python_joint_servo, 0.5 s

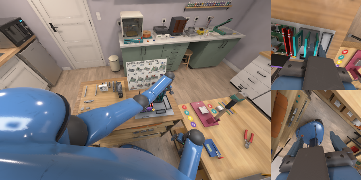R joints 6 -20 132 0 -112 9, 300 -240 896, 0 0 -100, -26 -97 0, 94. L joints -24 51 45 0 -95 51, 649 -42 955, 1 0 -100, 45 -89 0, 17. Torso joints 725. Base. Head 20 52. Camera 101 25 1644, 58 21 -79, 34 -94 0
right.servo_j([0.106, -0.344, 2.297, -0.003, -1.953, 0.158])
right.gripper.move(0.094)
left.servo_j([-0.427, 0.883, 0.777, -0.004, -1.655, 0.889])
left.gripper.move(0.017)
torso.move(0.725)
base.move(0.000, 0.000, 0.000)
head.move(0.349, 0.909)

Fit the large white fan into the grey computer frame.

left.servo_j([-0.425, 0.878, 0.848, -0.004, -1.724, 0.883])
head.move(0.347, 0.909)
